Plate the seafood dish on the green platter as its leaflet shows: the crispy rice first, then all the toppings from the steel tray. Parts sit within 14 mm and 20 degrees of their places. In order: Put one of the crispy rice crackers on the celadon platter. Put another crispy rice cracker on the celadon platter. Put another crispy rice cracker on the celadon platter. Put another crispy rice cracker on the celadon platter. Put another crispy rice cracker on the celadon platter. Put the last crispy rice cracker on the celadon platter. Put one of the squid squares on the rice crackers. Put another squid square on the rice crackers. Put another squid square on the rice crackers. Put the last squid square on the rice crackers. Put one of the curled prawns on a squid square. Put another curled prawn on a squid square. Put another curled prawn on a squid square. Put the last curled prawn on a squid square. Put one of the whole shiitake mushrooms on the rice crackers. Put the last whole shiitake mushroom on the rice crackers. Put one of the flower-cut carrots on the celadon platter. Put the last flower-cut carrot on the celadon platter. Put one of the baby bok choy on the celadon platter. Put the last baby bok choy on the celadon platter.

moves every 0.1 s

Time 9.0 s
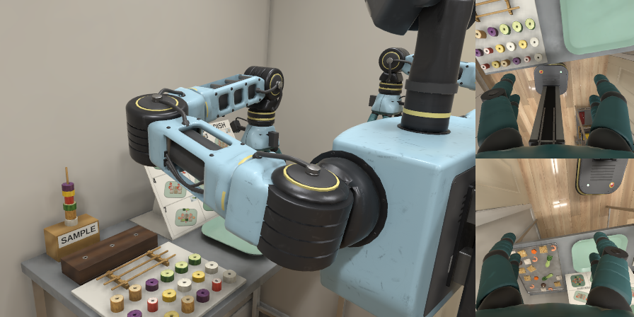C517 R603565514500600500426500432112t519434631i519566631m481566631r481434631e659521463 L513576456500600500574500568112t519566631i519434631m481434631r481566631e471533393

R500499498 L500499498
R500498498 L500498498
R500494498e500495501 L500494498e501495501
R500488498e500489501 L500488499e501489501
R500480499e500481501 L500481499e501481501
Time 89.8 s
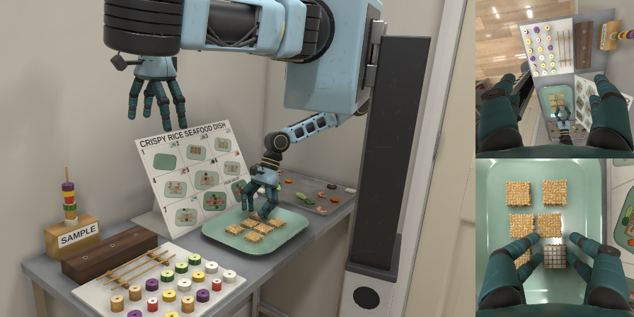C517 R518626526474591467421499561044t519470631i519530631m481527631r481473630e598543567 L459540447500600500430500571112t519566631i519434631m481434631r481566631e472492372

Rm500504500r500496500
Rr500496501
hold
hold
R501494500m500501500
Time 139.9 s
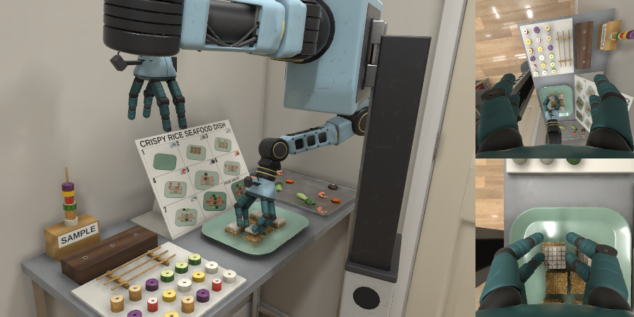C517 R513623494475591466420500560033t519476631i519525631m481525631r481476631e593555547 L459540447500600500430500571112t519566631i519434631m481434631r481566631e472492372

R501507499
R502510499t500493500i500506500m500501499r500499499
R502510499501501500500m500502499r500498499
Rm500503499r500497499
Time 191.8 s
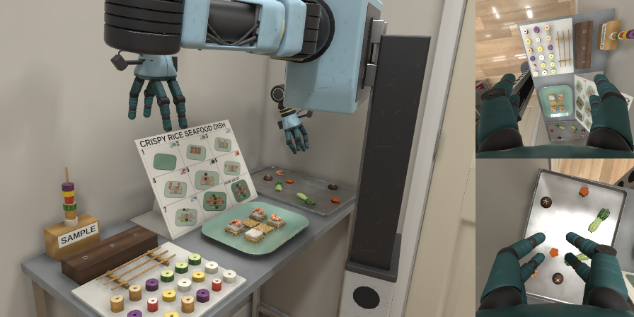C517 R563599611538591482459499409029t519479631i519524631m481524631r481475631e600512587 L459540447500600500430500571112t519566631i519434631m481434631r481566631e472492372

R495513518501488501500t500503500i500495500m500495500r500506500
R495513518501489500500t500503499i500496499m500496499r500504499
R495514517501489500500t500506498i500491497m500491497r500509497
R494514517501488500500t500502499i500498499m500498499r500503499
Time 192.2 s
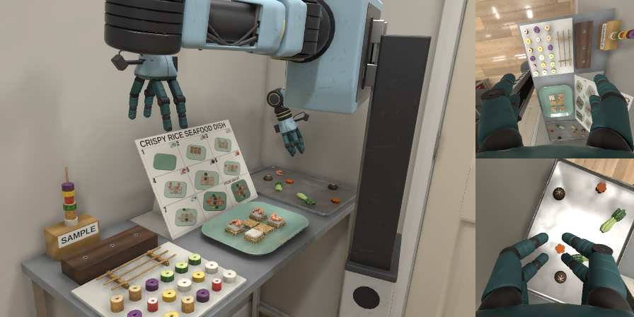C517 R561604619541591488473499404016t519484630i519517630m481516630r481483630e595518587 L459540447500600500430500571112t519566631i519434631m481434631r481566631e472492372

R493514517501488501500t500503500i500495499m500495499r500506499
R493514517501488501500t500497501i500502501m500502501r500498501
R494514517501488500500
R494514517501488500500m500503501
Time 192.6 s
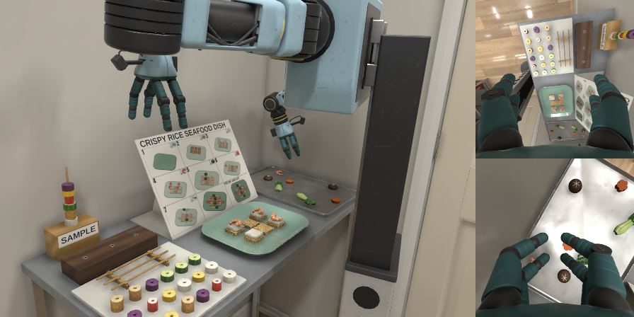C517 R558609625542591494487499401018t519483631i519517630m481517630r481483630e590524586 L459540447500600500430500571112t519566631i519434631m481434631r481566631e472492372

R494514517501488500500i500501501r500498501
R494515517501488500500
R494515517501488500500
R494515517501489500500
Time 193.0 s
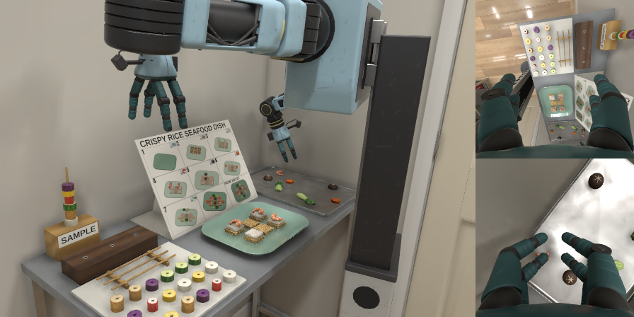C517 R556613631542591499499499400020t519482631i519518631m481518631r481482631e584529585 L459540447500600500430500571112t519566631i519434631m481434631r481566631e472492372

R494515516501489501500
R494515516501489501500
R494515516501490501500
R495516516501492500500
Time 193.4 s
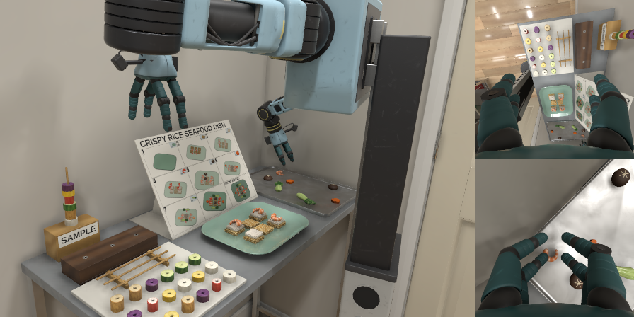C517 R554619638541591505513499401020t519482631i519518631m481518631r481482631e576532584 L459540447500600500430500571112t519566631i519434631m481434631r481566631e472492372

R495517515501493500500
R496517512
R496516509501497500500
R498511504
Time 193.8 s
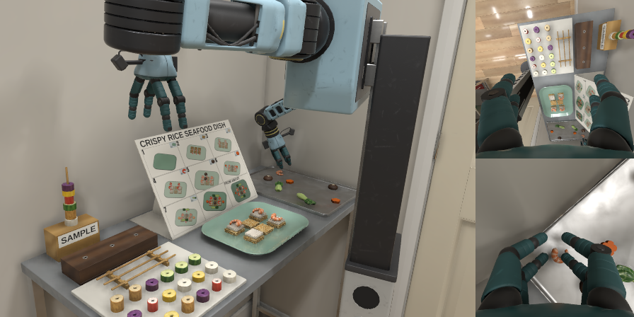C517 R552625642541591507518499402020t519482631i519518631m481518631r481482631e565535583 L459540447500600500430500571112t519566631i519434631m481434631r481566631e472492372

hold
hold
hold
R501500499
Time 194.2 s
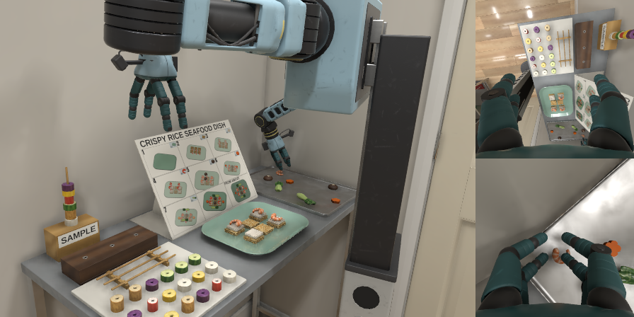C517 R552626642541591508518500402020t519482631i519518631m481518631r481482631e562535582 L459540447500600500430500571112t519566631i519434631m481434631r481566631e472492372

hold
hold
hold
R501505501500501501500
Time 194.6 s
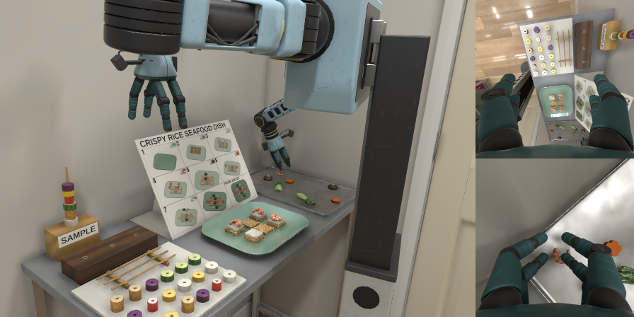C517 R552626643541591508518500402020t519482631i519518631m481518631r481482631e561535582 L459540447500600500430500571112t519566631i519434631m481434631r481566631e472492372

R501508500500501500500
hold
R500502497
hold
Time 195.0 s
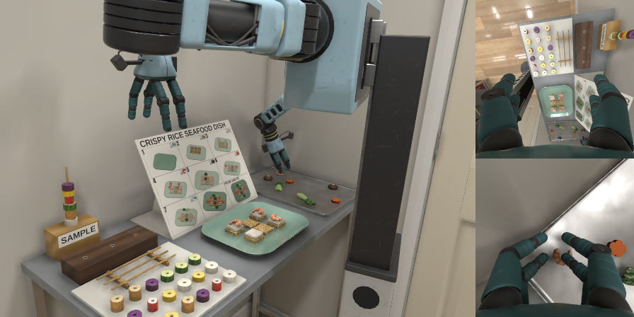C517 R551629643541591507517500401020t519482631i519518631m481518631r481482631e553534581 L459540447500600500430500571112t519566631i519434631m481434631r481566631e472492372

hold
hold
hold
hold
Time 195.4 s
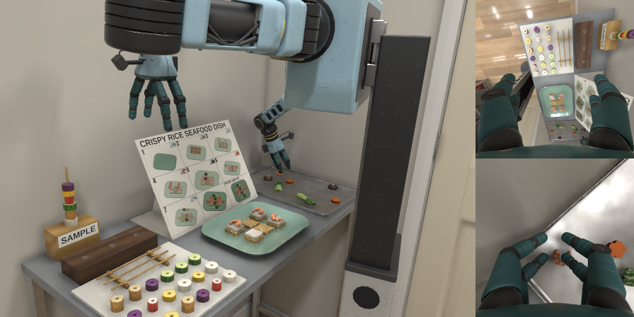C517 R552629643542591507517500401020t519482631i519518631m481518631r481482631e553535581 L459540447500600500430500571112t519566631i519434631m481434631r481566631e472492372

hold
hold
R501500498t500504500i500495500m500496500r500505500
hold
R501501497t500504500r500505500
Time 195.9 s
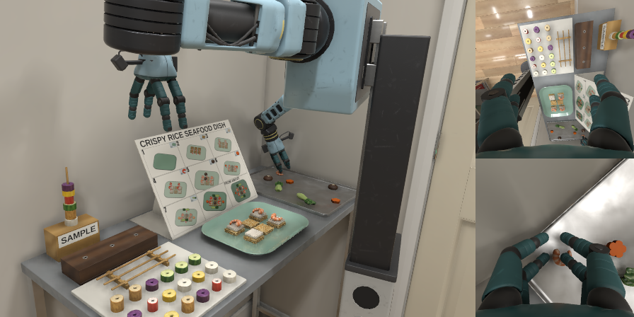C517 R552629643542591507517500401014t519485631i519515631m481516631r481485631e553535580 L459540447500600500430500571112t519566631i519434631m481434631r481566631e472492372

Rt500497500i500503500m500502500r500497500
hold
Ri500504500
hold
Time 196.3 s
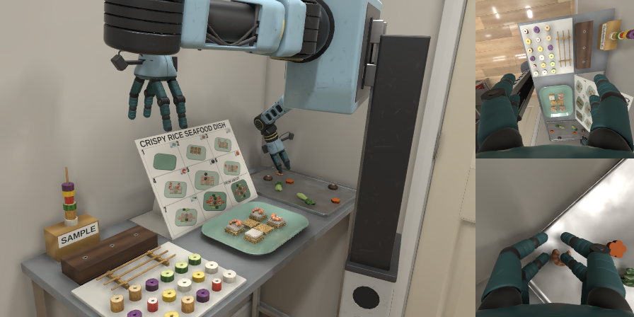C517 R552629642542591507517500401019t519482631i519517631m481517631r481482631e553535580 L459540447500600500430500571112t519566631i519434631m481434631r481566631e472492372

hold
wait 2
R501496500e504501501
R501493500e514503504
R501491501500501500500e519502504
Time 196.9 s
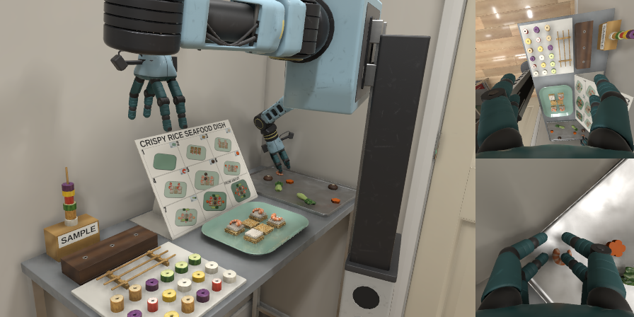C517 R552628643542591507517500401020t519482631i519518631m481518631r481482631e554535581 L459540447500600500430500571112t519566631i519434631m481434631r481566631e472492372

R501491500e518501504
R501493499e510500503
hold
hold
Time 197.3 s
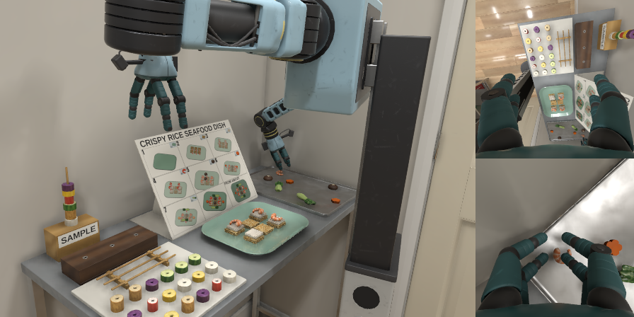C517 R552626643542591507516500401020t519482631i519518631m481518631r481482631e559535582 L459540447500600500430500571112t519566631i519434631m481434631r481566631e472492372

hold
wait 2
R502499498
hold
hold
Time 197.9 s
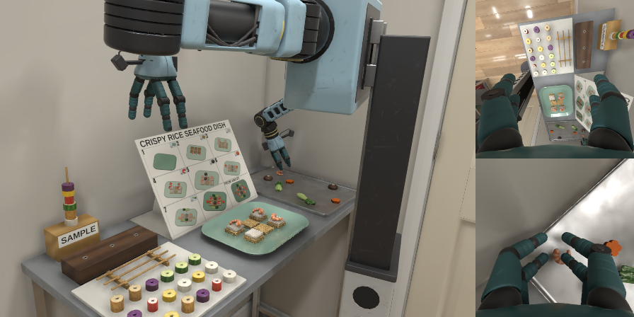C517 R552626643542591507516500401020t519482631i519518631m481518631r481482631e560535582 L459540447500600500430500571112t519566631i519434631m481434631r481566631e472492372

hold
R501503499
R501507499
R501508498500499500500
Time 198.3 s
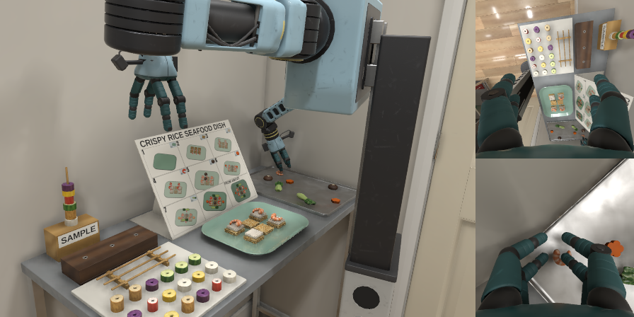C517 R552627643542591507516500401020t519482631i519518631m481518631r481482631e557535581 L459540447500600500430500571112t519566631i519434631m481434631r481566631e472492372

R501506497e471495496
Re479496497
hold
hold
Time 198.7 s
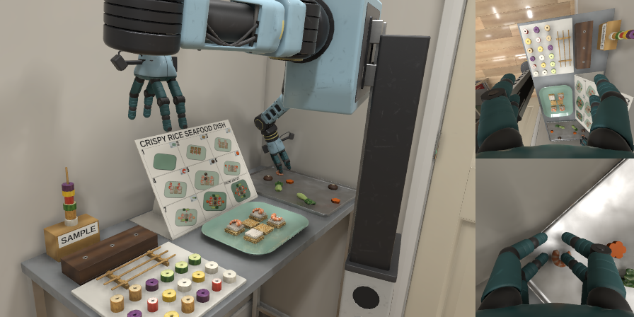C517 R552629642542591507517500402020t519482631i519518631m481518631r481482631e550534580 L459540447500600500430500571112t519566631i519434631m481434631r481566631e472492372

hold
hold
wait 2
R501500498e504502500
Re505503500
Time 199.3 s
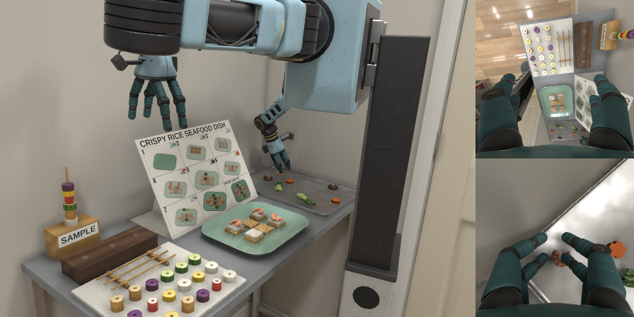C517 R552629642542591507517500401020t519482631i519518631m481518631r481482631e550534580 L459540447500600500430500571112t519566631i519434631m481434631r481566631e472492372

hold
R500496500e516503501
R500492500e528503503
R501489499e531503504
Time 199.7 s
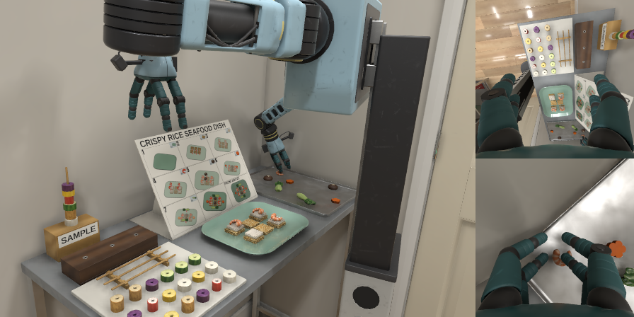C517 R552628643542591507517500402020t519482631i519518631m481518631r481482631e555535581 L459540447500600500430500571112t519566631i519434631m481434631r481566631e472492372

R502489499e523501503
Re512500502
hold
R500498498
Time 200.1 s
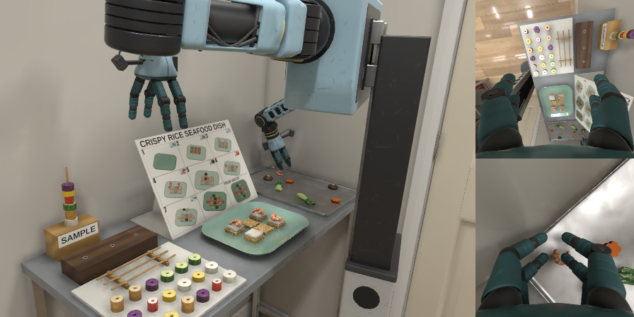C517 R552626643542591507517500401020t519482631i519518631m481518631r481482631e561536582 L459540447500600500430500571112t519566631i519434631m481434631r481566631e472492372

hold
hold
hold
hold
L501502499
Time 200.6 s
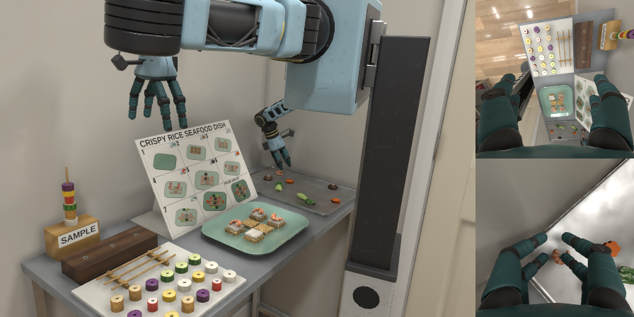C517 R552626643542591507517500401020t519482631i519518631m481518631r481482631e562536582 L459540447500600500430500571112t519566631i519434631m481434631r481566631e472492372

Re508505502 L501507499e499507501
R500498499e516510504 L501513499e499513501
Re522514505 L501518499e500519500
Re522514506 L501519499e500521500
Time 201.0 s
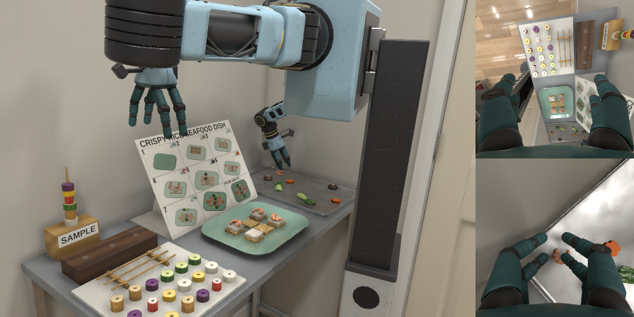C517 R552626643542591507517500402020t519482631i519518631m481518631r481482631e567538583 L459544447500600500430500571112t519566631i519434631m481434631r481566631e472496372

R501499499e518513505 L501520499e500521500
R501500499e514512505 L501518499e500519500
Re510510503 L500515499e500515501
L500509498e500509500
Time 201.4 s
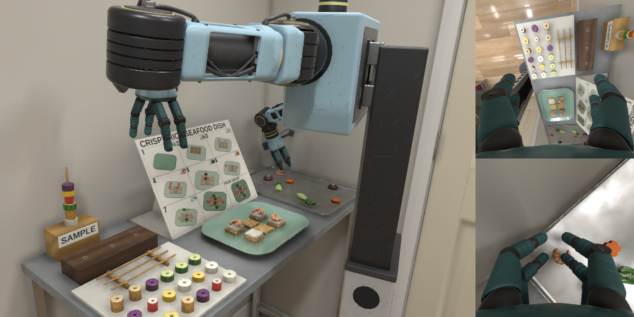C517 R552626643542591507517500402020t519482631i519518631m481518631r481482631e573542585 L459550447500600500430500571112t519566631i519434631m481434631r481566631e472502372

hold
R501499499
L501500499
hold
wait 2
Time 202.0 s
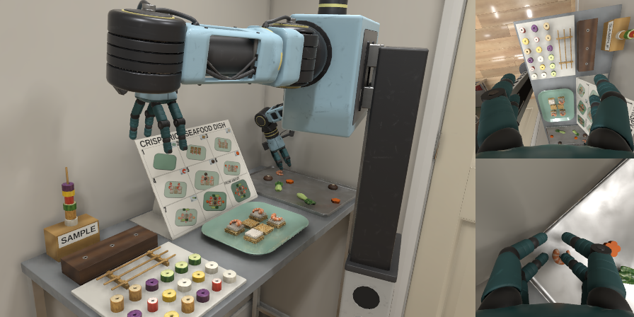C517 R552626643542591507517500401020t519482631i519518631m481518631r481482631e573543585 L459551447500600500430500571112t519566631i519434631m481434631r481566631e472503372

hold
R500500499
hold
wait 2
R500504499501501500500
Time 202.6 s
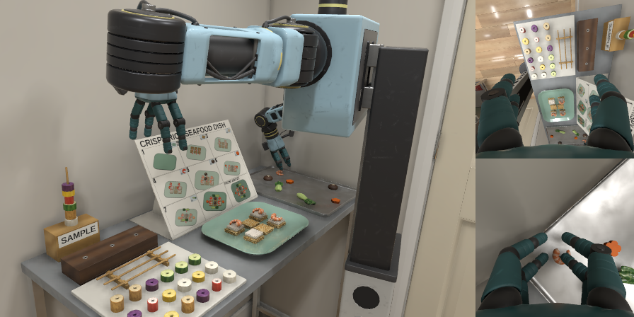C517 R552626643542591507517500401020t519482631i519518631m481518631r481482631e573543585 L459551447500600500430500571112t519566631i519434631m481434631r481566631e472503372

R500509499
R500512499
R500512499t500504500i500495500m500496500r500506500
R500509499
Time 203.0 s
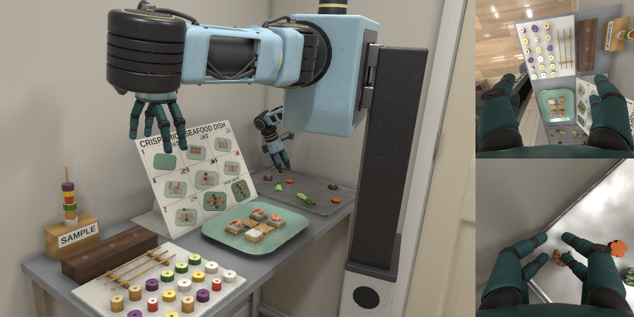C517 R552630643542591507516500401018t519483631i519517631m481517631r481483631e570545584 L459551447500600500430500571112t519566631i519434631m481434631r481566631e472503372

R500506499t500504501
Rt500501500i500497499r500503499
Rt500503498i500494497m500494498r500507497
Ri500494497
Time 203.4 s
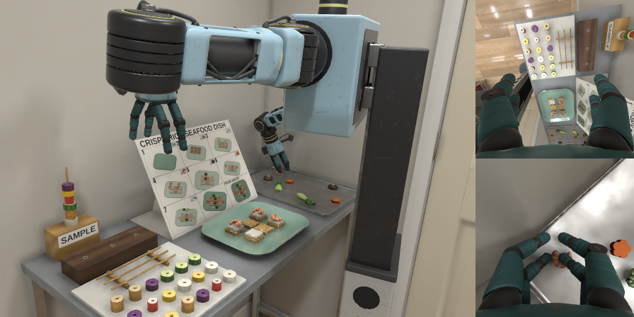C517 R552631643542591508516501401009t519487631i519512630m481514630r481487631e568545584 L459551447500600500430500571112t519566631i519434631m481434631r481566631e472503372

R501500499t500504499i500493498m500492498r500509497
R501495499
R501490499t500502500
R501484499
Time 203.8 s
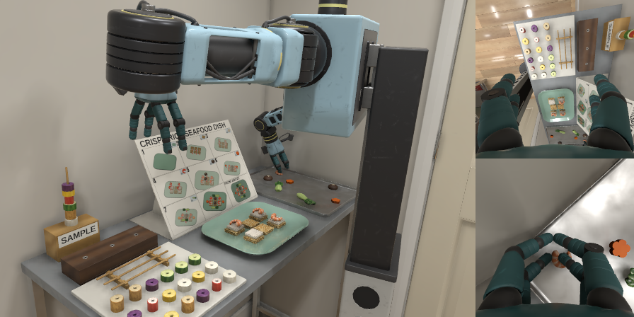C517 R552630643542591507516501401000t519490630i519506628m481513631r481488631e570545584 L459551447500600500430500571112t519566631i519434631m481434631r481566631e472503372

R501482499t500497502i500507503m500499501r500499501
R501486498
Rt500498501
Rm500498499
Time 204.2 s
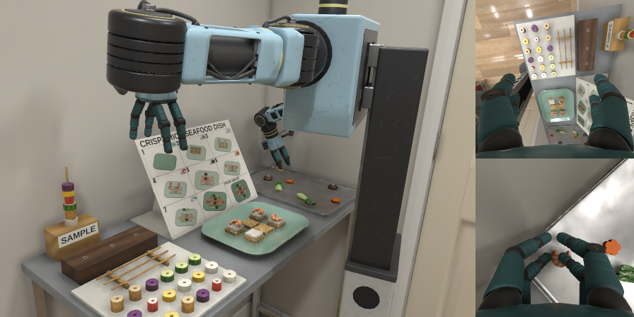C517 R552625643542591508516501401007t519488631i519511631m481514632r481486632e573543585 L459551447500600500430500571112t519566631i519434631m481434631r481566631e472503372

Rr500501499
Rm500498499
Rm500498499
R500495497r500502499
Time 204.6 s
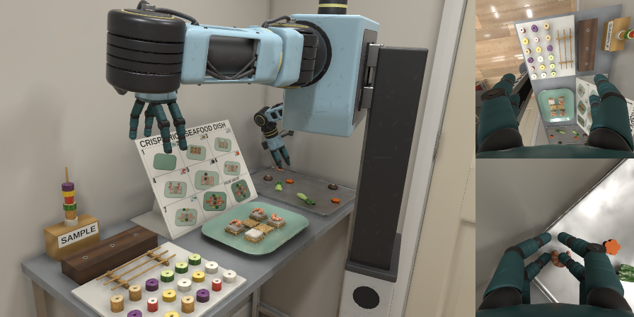C517 R552625643542591507516501401008t519488631i519512631m481513631r481486631e573543585 L459551447500600500430500571112t519566631i519434631m481434631r481566631e472503372

R499485493500499500500
R495478482499497500500m500498499
R490479460499495500500r500503499
R484485439499492500500
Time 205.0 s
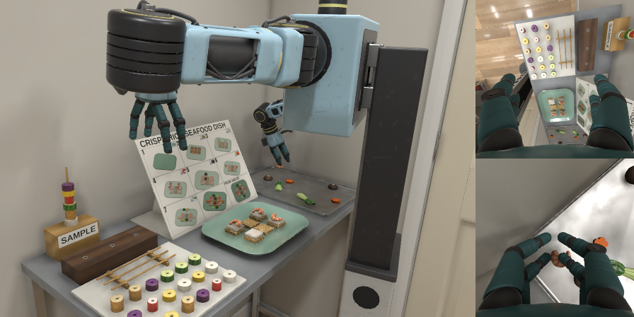C517 R550620638541591509519501402008t519488631i519512631m481513631r481486631e580540586 L459551447500600500430500571112t519566631i519434631m481434631r481566631e472503372

R481492424499489500500m500497499
R479496418499486500500r500503499
R478499416499485500500
R477500416498485500500
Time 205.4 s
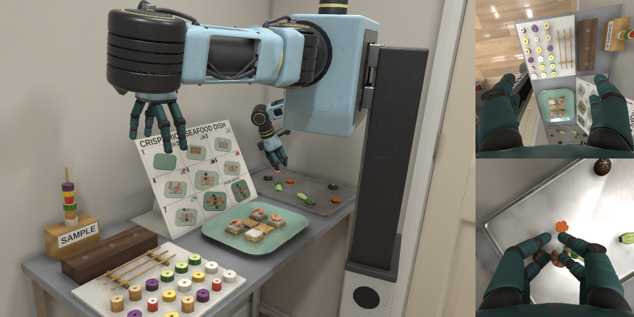C517 R544618615540591515532501405008t519488631i519512631m481513631r481486631e589537586 L459551447500600500430500571112t519566631i519434631m481434631r481566631e472503372

R477500416498485500500r500504499
R477500416498485500500
R477500417499485500500
R477500417499484500500
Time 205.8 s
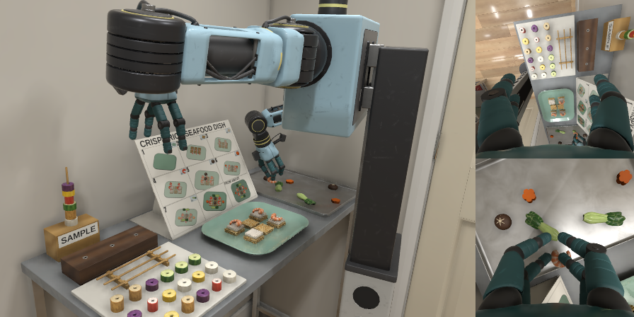C517 R536618584536591522550501414008t519488631i519512631m481513631r481487631e588543582 L459551447500600500430500571112t519566631i519434631m481434631r481566631e472503372

R477500417499484500500m500496499
R477499417499484500500r500504499
R477499418500485500500e469540465
R476499418499485500500e461535467
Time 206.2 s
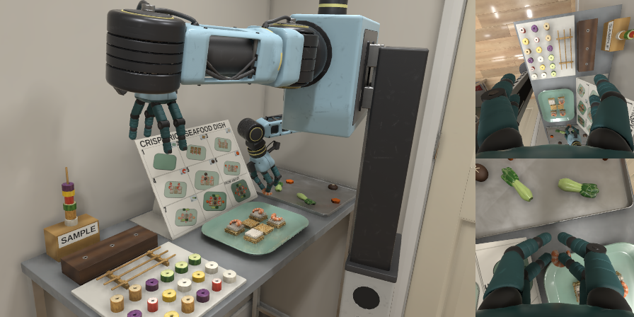C517 R530618559533590527564500423008t519488631i519512631m481513631r481487631e580556573 L459551447500600500430500571112t519566631i519434631m481434631r481566631e472503372

R476500417499485500500e445522478
R476500418499484500500e429509487
R477500420500484500500e421501485
R479501424500486500500e425500474
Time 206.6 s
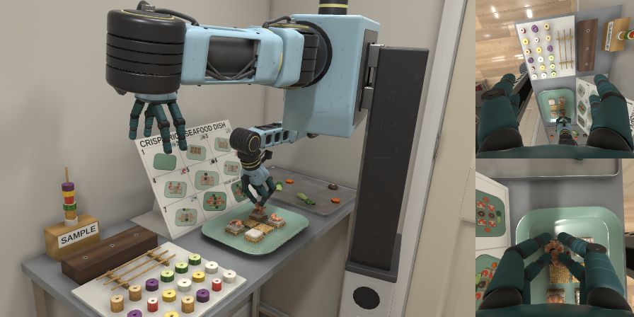C517 R521618527526590534579500438008t519488631i519512631m481513631r481487631e558562565 L459551447500600500430500571112t519566631i519434631m481434631r481566631e472503372

R481502430499488500500m500495498e438501464
R484504440499490500500e454501463
R489507455498493500500r500504498e466499470
R493508471498496500500e477497481
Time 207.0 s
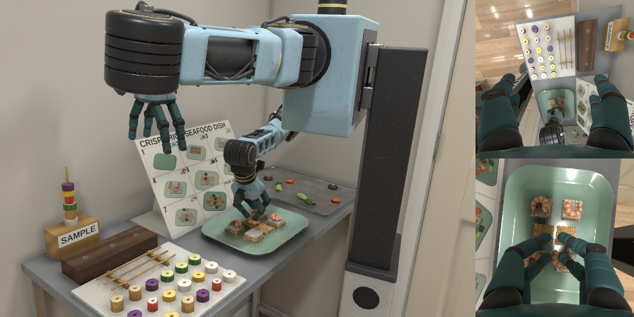C517 R515619507522590538586501449008t519488631i519512631m481513631r481487631e540563552 L459551447500600500430500571112t519566631i519434631m481434631r481566631e472503372

Rr500505498e487497492
R500503496
R501501500
hold
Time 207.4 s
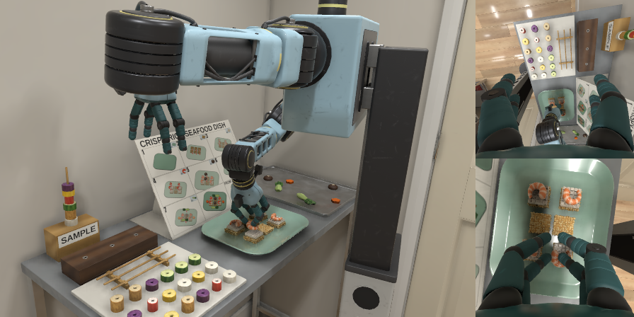C517 R514621502521591537587500451008t519488631i519512631m481513631r481487631e537562550 L459551447500600500430500571112t519566631i519434631m481434631r481566631e472503372

hold
hold
hold
R501500502
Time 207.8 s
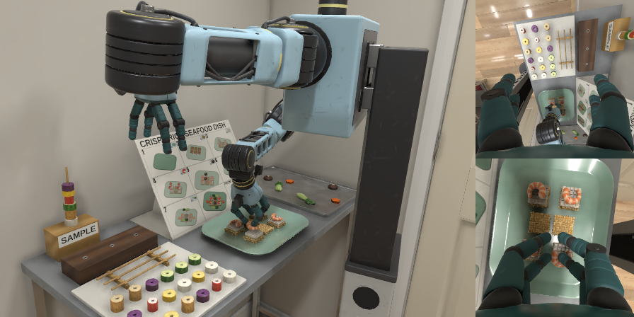C517 R514621502521591537587500450008t519488631i519512631m481513631r481487631e537562550 L459551447500600500430500571112t519566631i519434631m481434631r481566631e472503372

hold
R502500502
hold
Rr500506499
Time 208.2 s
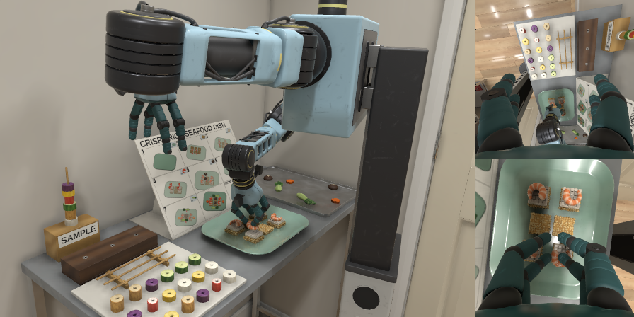C517 R514621503521591537587500450008t519488631i519512631m481513631r481487631e537562550 L459551447500600500430500571112t519566631i519434631m481434631r481566631e472503372

hold
hold
Rm500495498
Rr500505498
R503500499500503500500
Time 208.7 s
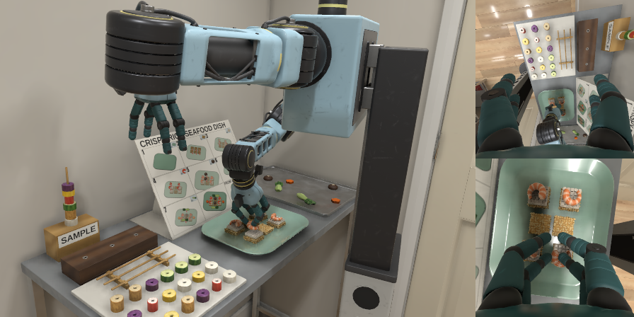C517 R514621503521591537587500450008t519488631i519512631m481513631r481488632e537562550 L459551447500600500430500571112t519566631i519434631m481434631r481566631e472503372

R504501498501504500500m500494498e497498500
R504505499e495496500
R502509500500502501500t500496500i500504500m500498499r500501498e493495501
R502510500e494496502
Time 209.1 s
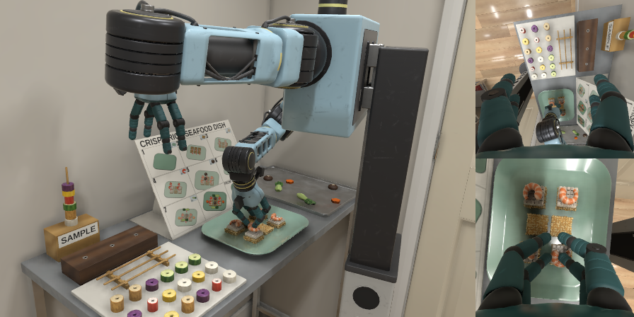C517 R515622502522590537585500447010t519487631i519513631m481513631r481487631e536561550 L459551447500600500430500571112t519566631i519434631m481434631r481566631e472503372

R501507500m500499499r500500498e494496502
R501504501500500500500m500500498
Rm500500499r500500499
Rm500501499
